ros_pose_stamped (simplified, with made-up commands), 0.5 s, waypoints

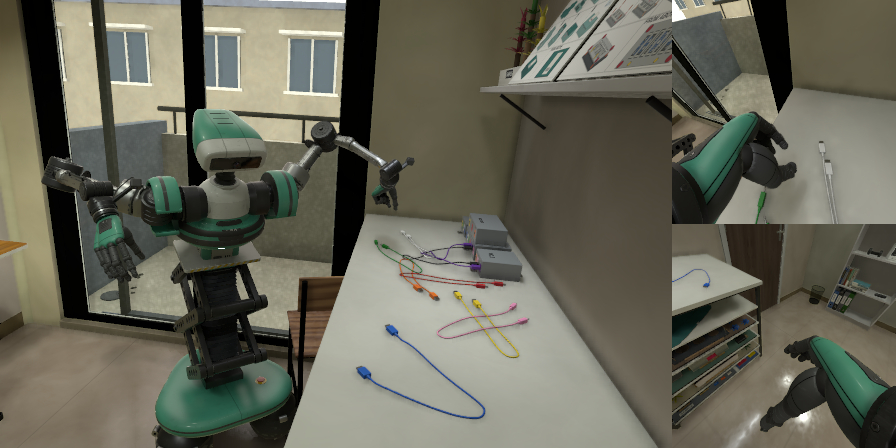R 416 -340 115, 15 45 -88, 94 -34 -1, 96, tips 15 -12 123, 21 106 124, 4 106 125, -13 107 122, -28 104 102. L 246 613 139, 1 47 -88, 100 -1 1, 13, tips 15 -28 124, 15 -66 126, 6 -44 74, -10 -40 66, -21 -40 59. Base. Camera 1568 -480 568, -81 51 -29, 52 85 5
right_pose: {position: {x: 0.4164, y: -0.3398, z: 0.1153}, orientation: {x: -0.795, y: -0.557, z: -0.195, w: 0.145}}
right_gripper: {position: 0.0960}
right_thumb: {thumb_x: 0.0150, thumb_y: -0.0120, thumb_z: 0.1231}
right_index: {index_x: 0.0211, index_y: 0.1056, index_z: 0.1242}
right_middle: {middle_x: 0.0040, middle_y: 0.1063, middle_z: 0.1253}
right_ring: {ring_x: -0.0125, ring_y: 0.1067, ring_z: 0.1216}
right_little: {little_x: -0.0281, little_y: 0.1044, little_z: 0.1022}
left_pose: {position: {x: 0.2462, y: 0.6131, z: 0.1391}, orientation: {x: -0.688, y: -0.685, z: -0.173, w: 0.168}}
left_gripper: {position: 0.0126}
left_thumb: {thumb_x: 0.0149, thumb_y: -0.0277, thumb_z: 0.1243}
left_index: {index_x: 0.0149, index_y: -0.0664, index_z: 0.1258}
left_middle: {middle_x: 0.0063, middle_y: -0.0441, middle_z: 0.0735}
left_ring: {ring_x: -0.0095, ring_y: -0.0401, ring_z: 0.0655}
left_little: {little_x: -0.0210, little_y: -0.0396, little_z: 0.0593}
base: {forward: 0.0000, left: 0.0000, turn_left: 0.000}

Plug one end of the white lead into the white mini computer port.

right_pose: {position: {x: 0.4159, y: -0.3366, z: 0.1168}, orientation: {x: -0.795, y: -0.557, z: -0.194, w: 0.143}}
left_pose: {position: {x: 0.2457, y: 0.6162, z: 0.1370}, orientation: {x: -0.688, y: -0.685, z: -0.172, w: 0.167}}
left_gripper: {position: 0.0693}
left_thumb: {thumb_x: 0.0147, thumb_y: 0.0125, thumb_z: 0.1225}
left_index: {index_x: 0.0154, index_y: -0.1052, index_z: 0.1236}
left_middle: {middle_x: 0.0063, middle_y: -0.0432, middle_z: 0.0747}
left_ring: {ring_x: -0.0096, ring_y: -0.0402, ring_z: 0.0651}
left_little: {little_x: -0.0208, little_y: -0.0395, little_z: 0.0593}
base: {forward: -0.0001, left: 0.0005, turn_left: 0.000}
